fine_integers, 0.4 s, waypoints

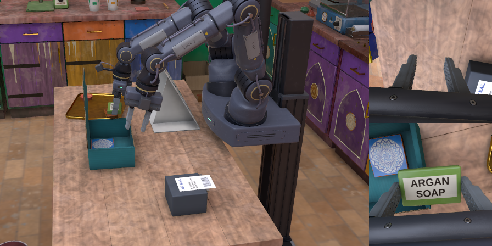R 540 -11 126, 21 -2 -98, -10 -100 0, 85. L 497 360 220, 26 0 -97, -97 -1 -26, 40. Base. Camera 634 1784 923, -18 -88 -44, -98 19 2
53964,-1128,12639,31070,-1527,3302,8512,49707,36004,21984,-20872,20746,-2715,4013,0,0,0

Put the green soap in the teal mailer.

51885,7459,11527,31191,-542,3266,7704,49711,35968,22000,-20864,20744,-2703,4013,-18,23,1
